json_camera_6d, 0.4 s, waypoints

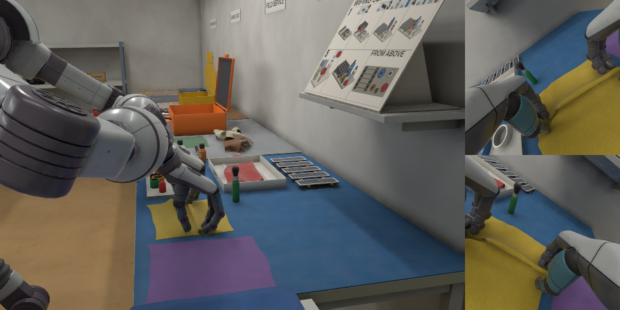R -90 175 1076, -4 97 24, 98 -1 21, 25, tips 21 35 153, 30 80 154, 6 80 154. L -132 128 1264, -5 97 23, -98 0 -21, 2, tips 22 -40 153, 30 -61 154, 6 -64 155. Base. Camera 455, -2 -97 -25
{"right": {"position": [-0.090, 0.175, 1.076], "rotation": [-0.207, -0.242, 0.948, 0.977, -0.010, 0.211], "gripper": 0.025, "thumb": [0.021, 0.035, 0.153], "index": [0.030, 0.080, 0.154], "middle": [0.006, 0.080, 0.154]}, "left": {"position": [-0.132, 0.128, 1.264], "rotation": [0.202, 0.238, -0.950, -0.978, 0.003, -0.207], "gripper": 0.002, "thumb": [0.022, -0.040, 0.153], "index": [0.030, -0.061, 0.154], "middle": [0.006, -0.064, 0.155]}, "base": [0.000, 0.000, 0.000]}

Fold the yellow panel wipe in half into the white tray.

{"right": {"position": [-0.089, 0.176, 1.077], "rotation": [-0.208, -0.241, 0.948, 0.978, -0.058, 0.200], "gripper": 0.025, "thumb": [0.021, 0.035, 0.154], "index": [0.030, 0.081, 0.155], "middle": [0.006, 0.080, 0.155]}, "left": {"position": [-0.135, 0.123, 1.262], "rotation": [0.202, 0.238, -0.950, -0.979, 0.023, -0.202], "gripper": 0.001, "thumb": [0.022, -0.041, 0.153], "index": [0.030, -0.060, 0.154], "middle": [0.006, -0.062, 0.155]}, "base": [0.000, 0.000, 0.000]}
